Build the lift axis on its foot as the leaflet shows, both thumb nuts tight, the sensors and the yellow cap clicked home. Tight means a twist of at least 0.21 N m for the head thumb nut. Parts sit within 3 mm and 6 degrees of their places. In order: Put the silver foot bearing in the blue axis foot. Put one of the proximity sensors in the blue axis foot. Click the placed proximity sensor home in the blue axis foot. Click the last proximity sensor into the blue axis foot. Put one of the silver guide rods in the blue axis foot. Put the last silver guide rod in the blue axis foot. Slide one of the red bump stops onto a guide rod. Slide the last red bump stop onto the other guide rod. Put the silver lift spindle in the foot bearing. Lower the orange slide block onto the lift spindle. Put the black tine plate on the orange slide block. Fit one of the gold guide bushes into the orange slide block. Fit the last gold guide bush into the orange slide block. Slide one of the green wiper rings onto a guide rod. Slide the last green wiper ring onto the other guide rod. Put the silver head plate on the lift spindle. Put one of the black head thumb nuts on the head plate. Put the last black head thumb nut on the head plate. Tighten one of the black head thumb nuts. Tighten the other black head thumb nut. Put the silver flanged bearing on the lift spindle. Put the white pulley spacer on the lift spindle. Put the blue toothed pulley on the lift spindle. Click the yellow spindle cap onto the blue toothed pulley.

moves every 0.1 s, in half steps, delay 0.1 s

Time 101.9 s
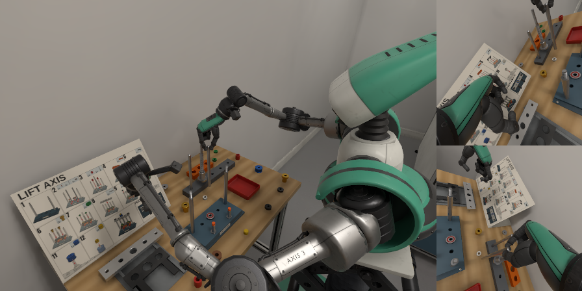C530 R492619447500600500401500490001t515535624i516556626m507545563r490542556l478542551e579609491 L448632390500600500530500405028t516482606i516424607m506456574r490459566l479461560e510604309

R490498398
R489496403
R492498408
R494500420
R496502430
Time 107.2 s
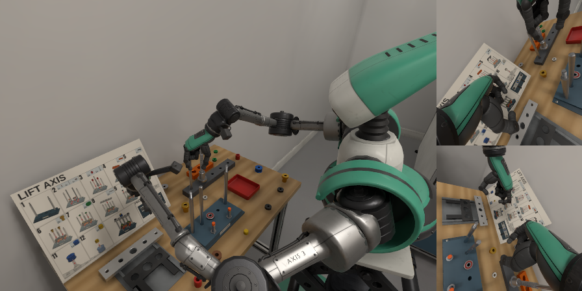C530 R483620424500600500401500490017t515524625i515570626m507543570r490540562l479539556e566607477 L448632390500600500530500405028t516482606i516424607m506456574r490459566l479461560e510605309

R465504608r500500502
R470502593r500500502l500500501
R478502572r500500502
R485502552l500499501
R492510527r500500501
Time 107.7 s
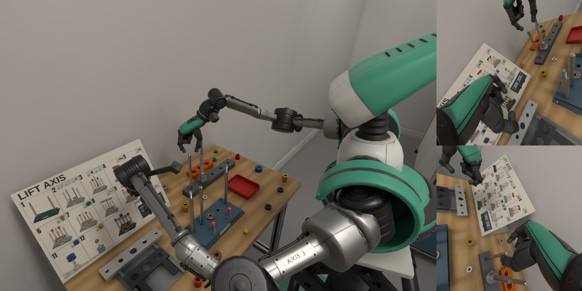C530 R474621450500600499401500490018t515524625i515570625m506544574r490540565l478540559e570606483 L448632390500600500530500405028t516482606i516424607m506456574r490459566l479461560e510605309

R497518508e505502507
R500516500
hold
hold
hold
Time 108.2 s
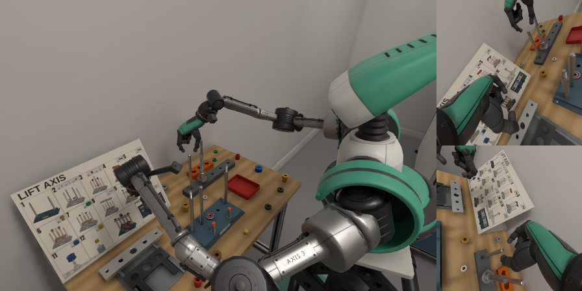C530 R473624454500600500401500490018t515524625i515570625m506544574r490540566l478539559e571606485 L448632390500600500530500405028t516482606i516424607m506456574r490459566l479461560e510605309

hold
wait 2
R500514500t500506500i500496500
R499530498502502499500
R500536500t500506500i500496500
R500530500500500500500t500505500i500496500
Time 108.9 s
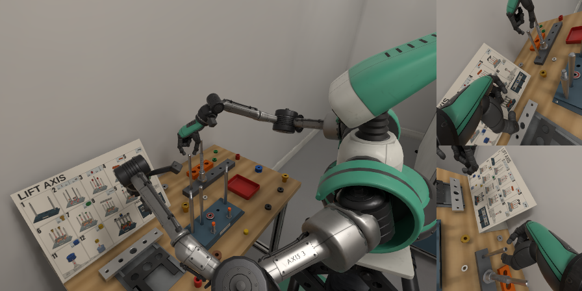C530 R473628454500600500400500491011t515529625i515567625m506544574r490540566l478539559e572608485 L448632390500600500530500405028t516482606i516424607m506456574r490459566l479461560e510605309

R500518500t500504500i500496500
Rt500505500i500496500
R500498500t500505500i500496500
Rt500505500i500496500
Rt500505500i500495500
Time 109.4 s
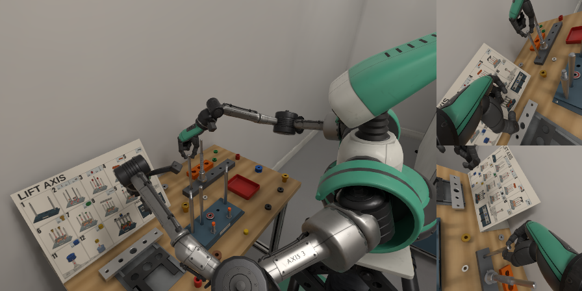C530 R473632454500600500400500490002t515536625i516561625m506544574r490540566l478539559e572610485 L448632390500600500530500405028t516482606i516424607m506456574r490459566l479461560e510605309

Rt500503499i500498499
Rt501507497i501493497m500500499r500500499l501500499
Rt501512495i502488496m500500497r500500497l501500497
Rt501514495i502487496
Rm500500497r500500497l501500497
R500496500t501514495i502487495m500500497r500500497l501501498
R500486500t501515495m500500497l501501498
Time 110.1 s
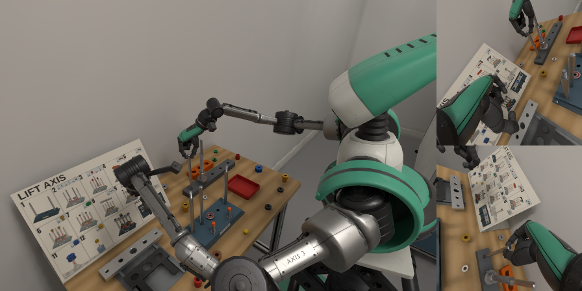C530 R473632454500600500400500490000t515537624i516559625m506544571r490540562l479539556e572610485 L448632390500600500530500405028t516482606i516424607m506456574r490459566l479461560e510605309

R502472499t502515495m500500497r500500497l500500498
R502458499t502516494i502487495m500500497l500500498
R501450497m500500497r500501497l500500498
R503454497m500500497l500501498
R506466493
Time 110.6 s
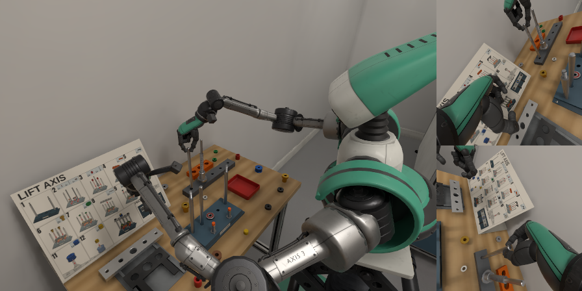C530 R473623454500600500400500490000t515538624i516559625m506544566r491540558l479540553e571606484 L448632390500600500530500405028t516482606i516424607m506456574r490459566l479461560e510605309

R511480489t502515495i503486495m500501497r499501499l500501499
R517492484
R525498477
R530498468r500501499l500501499
R537498458
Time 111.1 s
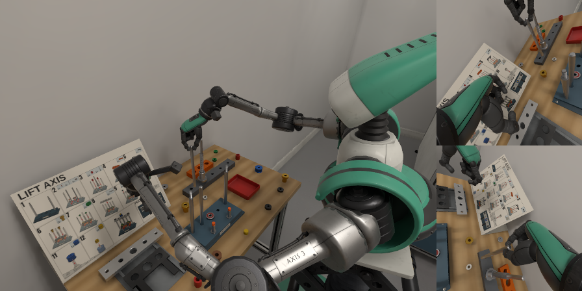C530 R477619449500600500400500490000t515538624i517559625m506545563r490541557l478541552e571606485 L448632390501600500530500405028t516482606i516424607m506456574r490459566l479461560e510605309

R543498452
R547498448e509506505
R550498444e506504504
R550498444e503506501
R549500447e501508497
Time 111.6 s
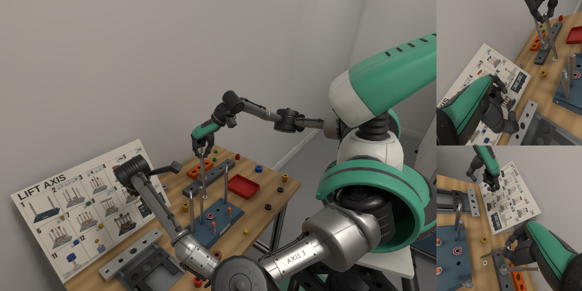C530 R489620436500600500400500490000t515538624i517559625m506545563r490542556l478542551e573608486 L448632390500600500530500405028t516482606i516424607m506456574r490459566l479461560e510604309

R543500452e498506496
R539502458
R531506465
R523504473
R516506482t503514495r500501499
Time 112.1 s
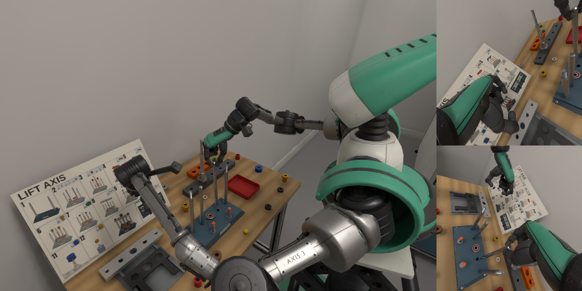C530 R499621424500600500400500490000t515538624i517559625m506545563r490542556l478542551e573610485 L448632390500600500530500405028t516482606i516424607m506456574r490459566l479461560e510605309

R511508489
R506506493
R505504496
hold
hold
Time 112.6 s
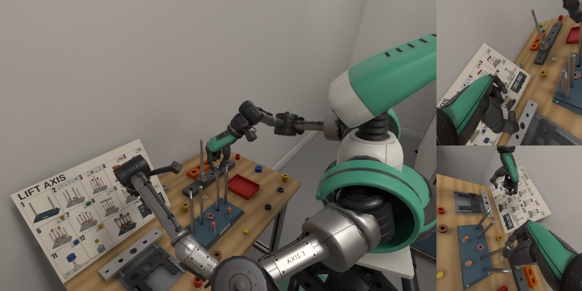C530 R502623422501600500400501490000t516538624i517559625m506545563r490543556l478542551e573612485 L448632390500600500530500405028t516482606i516424607m506456574r490459566l479461560e510605309

hold
hold
hold
hold
hold
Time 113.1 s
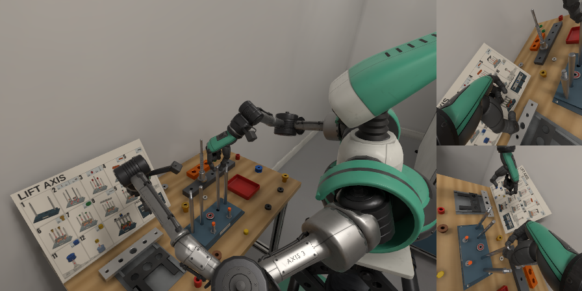C530 R502623422501600500400501490000t516538624i517559625m506545563r490543556l478542551e573612485 L448632390500600500530500405028t516482606i516424607m506456574r490459566l479461560e510605309

hold
R500500500
R498504501t504515495i501486495
R497506503
R497506503
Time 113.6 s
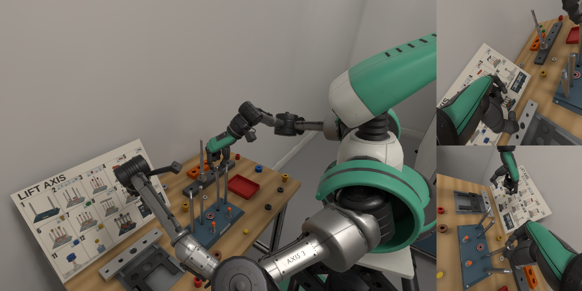C530 R501623422501600500400501490000t516538624i517559625m506545563r490543556l478542551e574612485 L448632390500600500530500405028t516482606i516424607m506456574r490459566l479461560e510605309

R499504503
R498504501
R498506501t501514495
R500508500
R500508500
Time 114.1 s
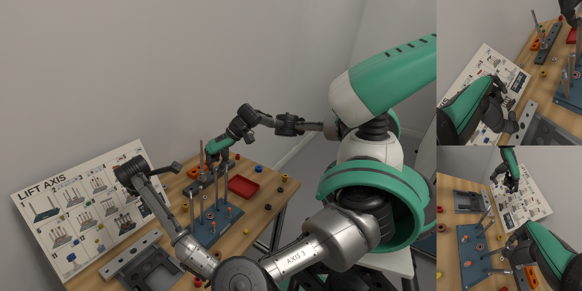C530 R501625423501600500400501490000t518538624i516559625m506545563r490543556l478542551e574613485 L448632390500600500530500405028t516482606i516424607m506456574r490459566l479461560e510605309

R502508499
R502508499500500500500
R501508502
Rt500514495
hold
